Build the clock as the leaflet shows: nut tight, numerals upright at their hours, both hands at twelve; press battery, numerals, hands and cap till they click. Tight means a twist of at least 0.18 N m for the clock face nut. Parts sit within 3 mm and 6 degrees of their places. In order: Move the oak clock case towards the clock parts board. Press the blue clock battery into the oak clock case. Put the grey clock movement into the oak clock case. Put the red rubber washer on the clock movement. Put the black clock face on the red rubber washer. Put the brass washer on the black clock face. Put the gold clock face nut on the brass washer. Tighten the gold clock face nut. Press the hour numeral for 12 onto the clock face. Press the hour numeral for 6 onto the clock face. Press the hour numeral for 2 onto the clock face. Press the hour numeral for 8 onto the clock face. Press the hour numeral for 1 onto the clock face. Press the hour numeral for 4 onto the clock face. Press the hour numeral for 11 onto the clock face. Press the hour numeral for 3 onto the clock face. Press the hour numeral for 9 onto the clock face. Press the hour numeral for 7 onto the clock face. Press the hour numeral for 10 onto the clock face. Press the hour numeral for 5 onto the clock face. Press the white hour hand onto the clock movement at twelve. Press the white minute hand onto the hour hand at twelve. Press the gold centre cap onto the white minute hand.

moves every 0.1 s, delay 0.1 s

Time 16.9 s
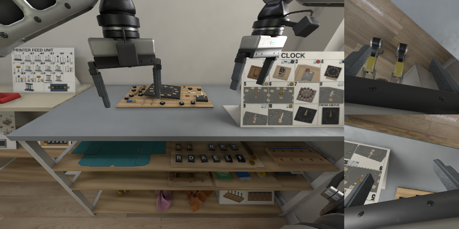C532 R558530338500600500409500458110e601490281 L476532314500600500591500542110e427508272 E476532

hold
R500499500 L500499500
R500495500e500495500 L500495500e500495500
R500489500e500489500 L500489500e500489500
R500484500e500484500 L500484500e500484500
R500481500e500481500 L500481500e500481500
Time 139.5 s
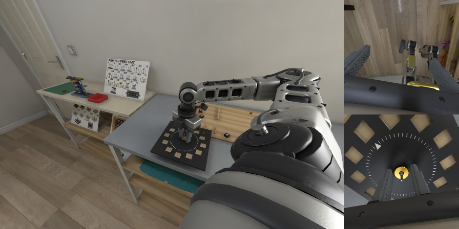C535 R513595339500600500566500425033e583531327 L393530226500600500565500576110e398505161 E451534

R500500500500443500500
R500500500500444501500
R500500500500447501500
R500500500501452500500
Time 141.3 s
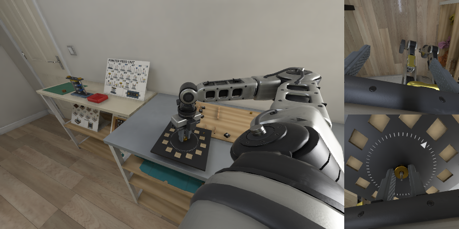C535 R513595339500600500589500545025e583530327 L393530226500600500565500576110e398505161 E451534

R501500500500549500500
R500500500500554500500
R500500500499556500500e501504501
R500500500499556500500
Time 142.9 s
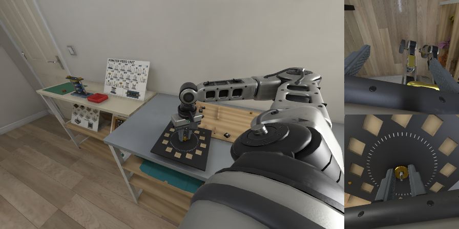C535 R513595339500600500407500463025e583530326 L393530226500600500565500576110e398505161 E451534

R500501500500557500500
R500501499500557500500
R500501499500557500500
R500501500500556500500
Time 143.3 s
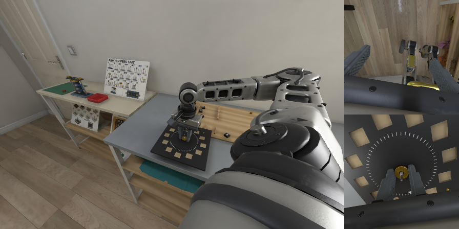C535 R513596339500600500417500555025e583530327 L393530226500600500565500576110e398505161 E451534

R500501500500550500500
R500501500500543500500
R500501500500532500500
R500500500500521500500
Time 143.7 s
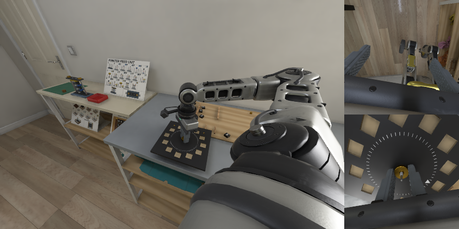C535 R513596339500600500473500596025e583530327 L393530226500600500565500576110e398505161 E451534

R500500500500511500500
hold
hold
R500500500500500500515
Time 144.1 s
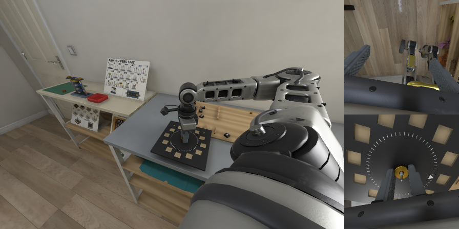C535 R513596339500600500487500599025e583530327 L393530226500600500565500576110e398505161 E451534

R500500500500500500508
hold
hold
R500500500500498500500
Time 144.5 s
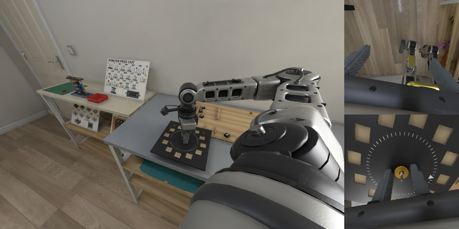C535 R513596339500600500487500599033e583530327 L393530226500600500565500576110e398505161 E451534

R500500500500492500500
R500500500500484500500
R500500500500472500500
R500500500500461500500e501502500
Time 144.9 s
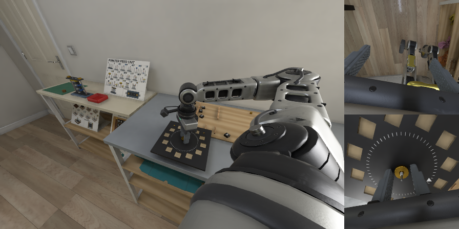C535 R513596339500600500469500595033e583530327 L393530226500600500565500576110e398505161 E451534

R500500500500453500500
R500500500500447500500
R500500500500445500500
R500500500500444500500
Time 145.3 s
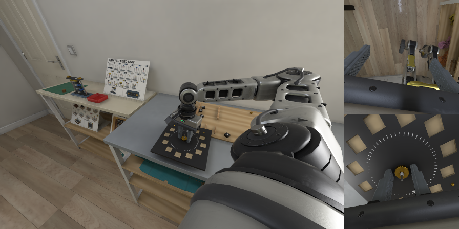C535 R513595339500600500413500550033e583530327 L393530226500600500565500576110e398505161 E451534

R500500500500444500500
R500500500500445500500
R500500500500445500500
R500500500500444500500
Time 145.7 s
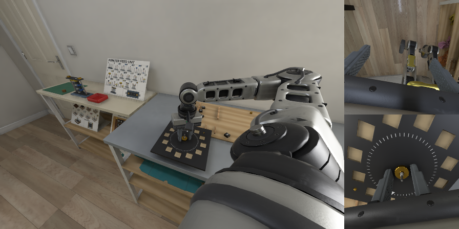C535 R513595339500600500405500468033e583530326 L393530226500600500565500576110e398505161 E451534

R500500501500444500500
R500500501500444500500
R500500500500444499500
R500500500500445499500
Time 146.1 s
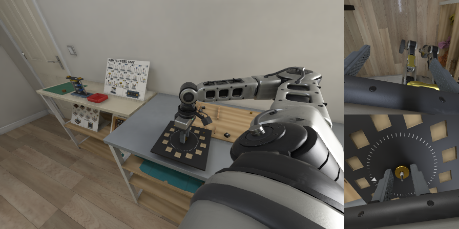C535 R513595339500600500452500412033e583530326 L393530226500600500565500576110e398505161 E451534

R500500500500445500500
R500500500500444500500e501501500
R500500500500444500500
R500500500500444500500
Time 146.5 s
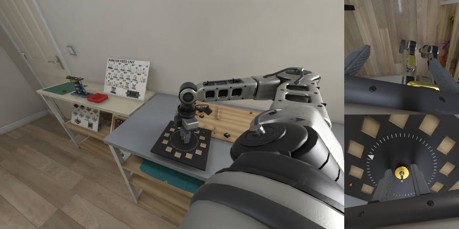C535 R513595339500600500544500410033e583530327 L393530226500600500565500576110e398505161 E451534

R500500500500445500500
R500500500500446500500
R500500500500450500500
R500500500500457500500
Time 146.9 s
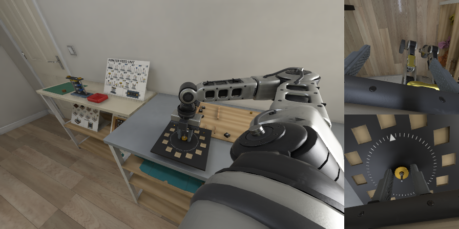C535 R513595339500600500596500471033e583530327 L393530226500600500565500576110e398505161 E451534

R501500500500469500500
R500500500500480500500
R500500500500490500500
R500500500500497500467
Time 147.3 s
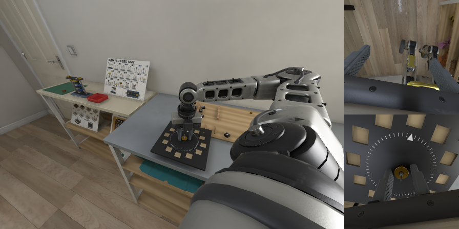C535 R513595339500600500599500511033e583530327 L393530226500600500565500576110e398505161 E451534

hold
hold
hold
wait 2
R500500500500509500500
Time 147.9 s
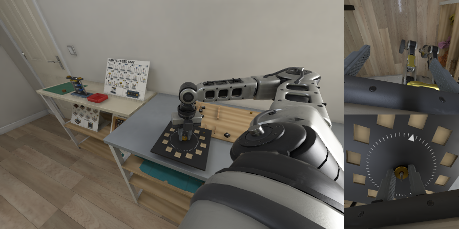C535 R513595339500600500599500514025e583530327 L393530226500600500565500576110e398505161 E451534

R500500500500519500500
R500500500500530500500
R500500500500541500500
R500500500500550500500
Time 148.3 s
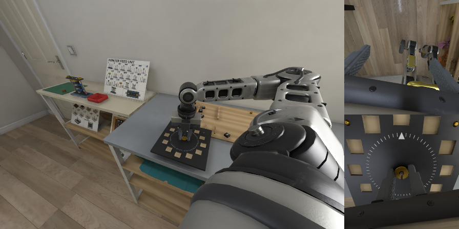C535 R513595339500600500598500478025e583530327 L393530226500600500565500576110e398505161 E451534

R500501500500556500500
R501501500500558500500
R501501500500558500500
R500501500500558500500
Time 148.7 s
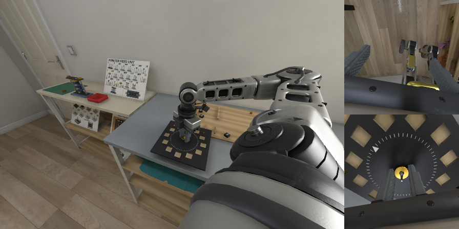C535 R513595339500600500549500413025e583530327 L393530226500600500565500576110e398505161 E451534

R500501500500558500500
R500501500500558500500
R500501500500558500500
R501501500500557500500
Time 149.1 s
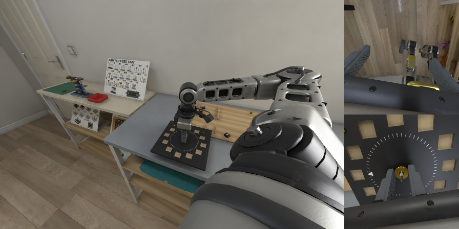C535 R513595339500600500464500407025e583529327 L393530226500600500565500576110e398505161 E451534

R501501500500557500500
R501502500500558500500
R500502500500558500500
R500502500500558499500
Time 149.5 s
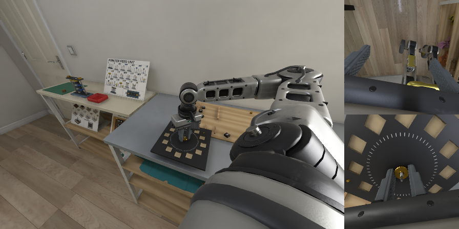C535 R513595339499600500405500468025e583529326 L393530226500600500565500576110e398505161 E451534

R500502500499557499500
R500502500499552500500
R500502500500546500500
R500502500500538500500
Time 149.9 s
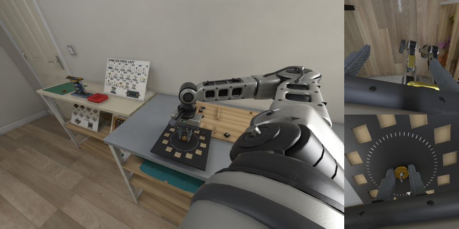C535 R513595339500600500412500547025e583529327 L393530226500600500565500576110e398505161 E451534

R500502500500530500500
R500502500500527500500
R501502500500526500500
R501502500500524500500
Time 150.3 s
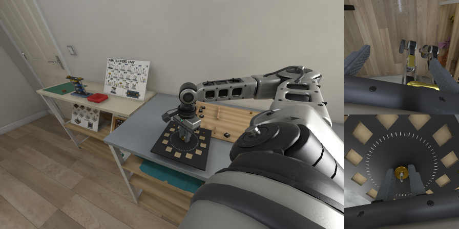C535 R513596339500600500442500582025e583529327 L393530226500600500565500576110e398505161 E451534

R500502500500521500500
R500502500500515500500
R500502500500510500500
R500502500500506500500
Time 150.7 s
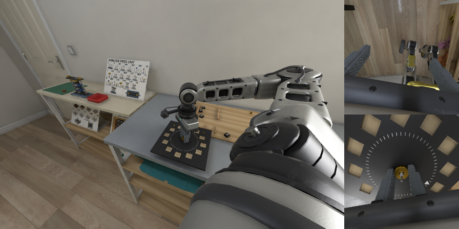C535 R513596340500600500466500594025e583529327 L393530226500600500565500576110e398505161 E451534

hold
hold
R501502500500500500515
R501502500500500500508
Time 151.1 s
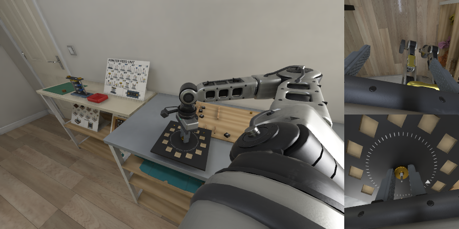C535 R513596339500600500469500595027e583529327 L393530226500600500565500576110e398505161 E451534

hold
hold
R499500500
hold
hold
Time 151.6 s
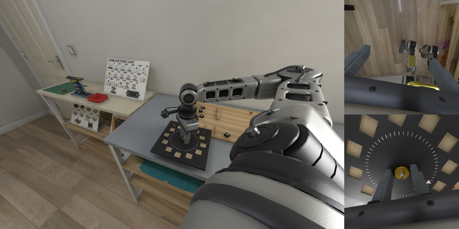C535 R513596339500600500469500595033e583529326 L393530226500600500565500576110e398505161 E451534

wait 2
R500500500500492500500
R500499500500481500500
R500499500500467500500e501503500
R500499500500456499500
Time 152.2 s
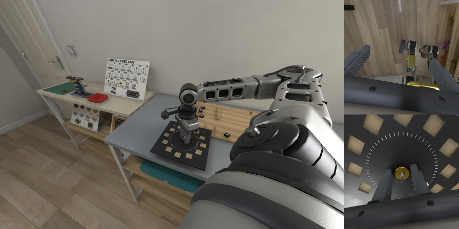C535 R513596339500600500456500590033e583529326 L393530226500600500565500576110e398505161 E451534

R500499500500452499500
R500499500500454500500
R500499500500464500500
R500500500500476500500
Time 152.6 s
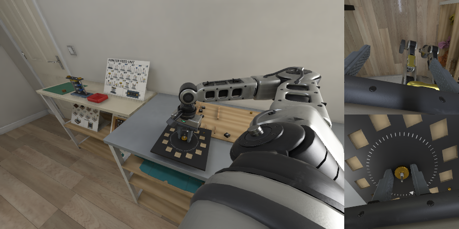C535 R513595339500600500409500542033e583530327 L393530226500600500565500576110e398505161 E451534

R500501500500488500500
R501500500500497500467
hold
hold
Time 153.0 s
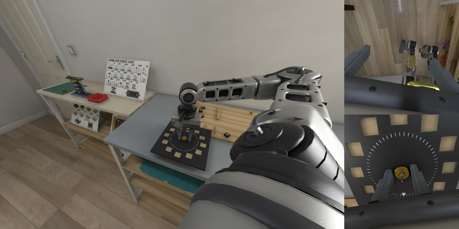C535 R513595339500600500402500520025e583529326 L393530226500600500565500576110e398505161 E451534

R500500500
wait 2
R500500500500504500500
R500500500500508500500
R500500500500514500500
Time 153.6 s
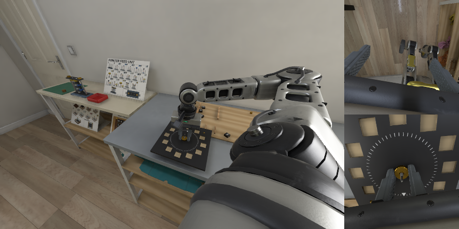C535 R513595339500600500403500524025e583530326 L393530226500600500565500576110e398505161 E451534

R500500500500519500500
R501500500500523500500
R501501500500525500500
R501501500499525500500
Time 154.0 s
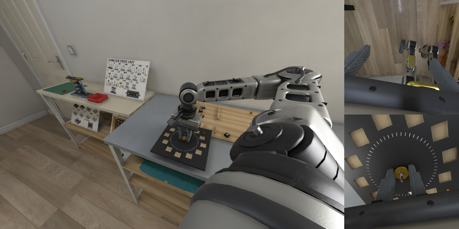C535 R513595339500600500414500551026e583529326 L393530226500600500565500576110e398505161 E451534

R501501500499525500500
R500501500500523500500
R500501500500520499500
R500501500500515500500
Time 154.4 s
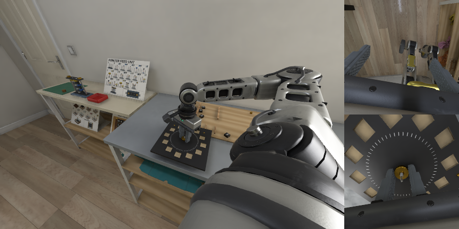C535 R513596339500600500437500577026e583529327 L393530226500600500565500576110e398505161 E451534

R501501500500510500500
R500501500500505500500
hold
hold
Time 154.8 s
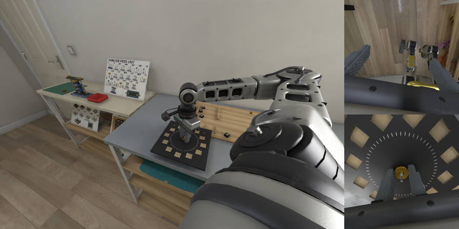C535 R513596339500600500447500585025e583529327 L393530226500600500565500576110e398505161 E451534

R500501500500500500514
R500501500500500500508
R500500500
hold
hold
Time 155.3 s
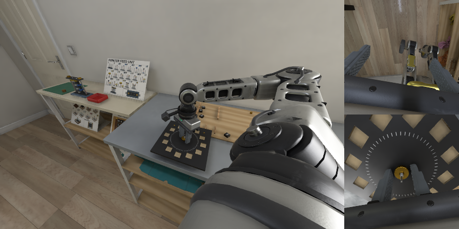C535 R513596339500600500447500585033e583530327 L393530226500600500565500576110e398505161 E451534

R500500500
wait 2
R500500500500496500500
R500500500500492500500
R500499500500489500500
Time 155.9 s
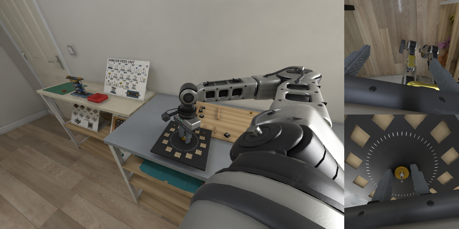C535 R513596339500600500443500582033e583529327 L393530226500600500565500576110e398505161 E451534

R500499500500487500500
R500500500500488500500
R500500500500491500500
hold
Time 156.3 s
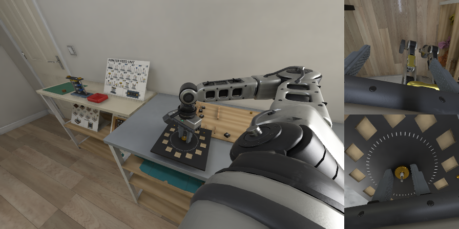C535 R513596339500600500430500571033e583529327 L393530226500600500565500576110e398505161 E451534

R500500500500499500500
hold
R500500500500500500467
hold
hold
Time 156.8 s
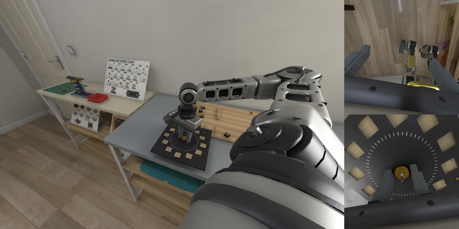C535 R513596339500600500428500569025e583529327 L393530226500600500565500576110e398505161 E451534

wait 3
R500500500500503500500
R500500500500506500500
R500501500500508500500
R500501500500507500500
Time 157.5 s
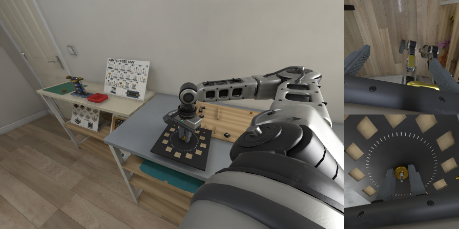C535 R513596339500600500430500572025e583529327 L393530226500600500565500576110e398505161 E451534

R500501500500505500500
hold
hold
R500501500500500500515
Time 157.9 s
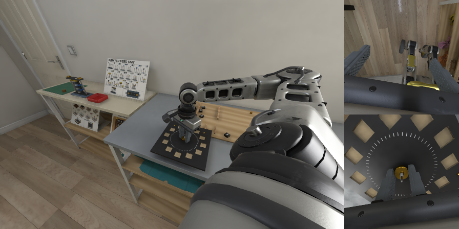C535 R513596339500600500435500576025e583529327 L393530226500600500565500576110e398505161 E451534

R500501500500500500508
hold
hold
hold
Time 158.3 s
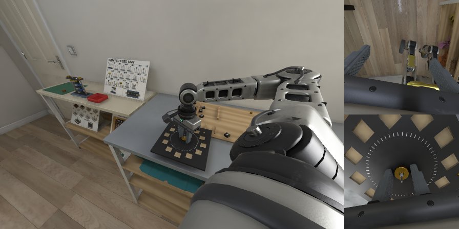C535 R513596339500600500435500576033e583529327 L393530226500600500565500576110e398505161 E451534

hold
R500491500
R501482501500499500500
R502478507500491500500
R503478515500481500497
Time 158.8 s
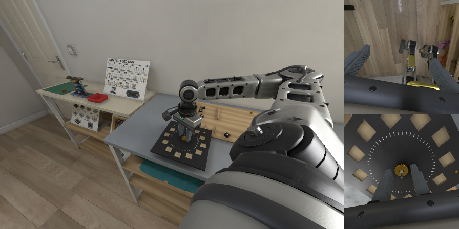C535 R513593339500600500435500576033e583529326 L393530226500600500565500576110e398505161 E451534

R505486524500469500500
R507496531500459500500
R507502534500454500500
R507505535500453499500
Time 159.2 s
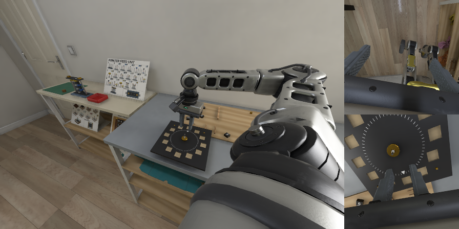C535 R515586347499600500413499549030e584528326 L393530226500600500565500576110e398505161 E451534

R508506535501453499500
R508506535500452500500
R508506535500452500500
R507507535501453500500
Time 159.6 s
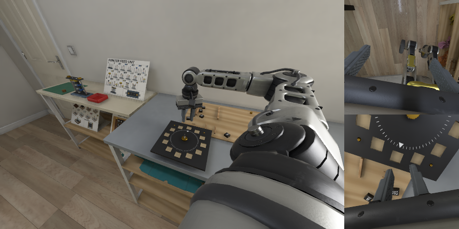C535 R518588365500600499404500471030e581533329 L393530226500600500565500576110e398505161 E451534

R507508534501455500500
R507508532501457500500
R506510529501460500500
R505511525501466500500e489508507
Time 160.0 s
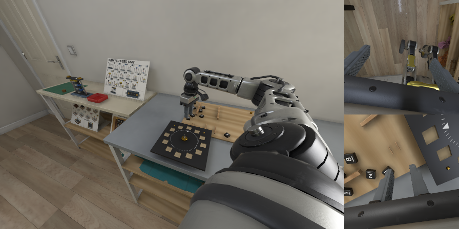C535 R522591380500600499444499417030e576539332 L393530226500600500565500576110e398505161 E451534

R504512518500476500500
R502512511501485500500
R501509505501492500500
hold
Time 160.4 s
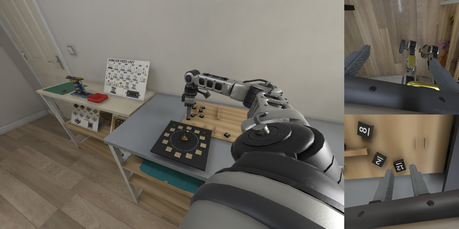C535 R523596388500600499478499403030e572542334 L393530226500600500565500576110e398505161 E451534

hold
hold
hold
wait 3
R500505500500498500500
